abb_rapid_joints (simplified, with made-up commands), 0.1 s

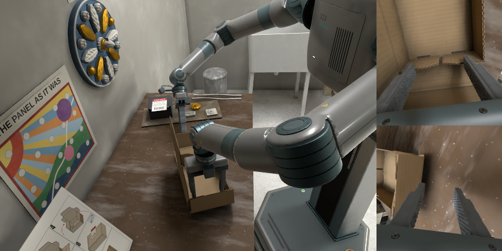R joints 43 58 -66 90 109 -49 12, 580 -275 65, 14 69 -72, -1 -72 -69, 51. L joints 85 24 -115 98 80 -63 -15, 578 102 80, 2 0 -100, -100 3 -2, 87. Torso joints 826. Base. Camera 710 668 820, -13 -78 -61, -97 24 -10
T_ROB_R: MoveAbsJ [42.7,57.6,-65.8,89.8,109.1,-49.3,12.2], v10, fine, tool0;
T_ROB_R: g_MoveTo 51.4;
T_ROB_L: MoveAbsJ [85.3,24.2,-115.5,97.8,80.0,-63.1,-14.5], v10, fine, tool0;
T_ROB_L: g_MoveTo 86.7;
Set_torso [825.6];
Set_base [0.0,0.0,0.0];

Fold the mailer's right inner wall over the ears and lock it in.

T_ROB_R: MoveAbsJ [40.3,53.2,-66.4,88.7,112.8,-43.6,9.2], v300, fine, tool0;
T_ROB_L: MoveAbsJ [84.2,24.3,-116.3,98.4,77.5,-62.0,-12.3], v100, fine, tool0;
T_ROB_L: g_MoveTo 87.7;
Set_torso [823.6];
Set_base [-0.1,-0.1,0.0];
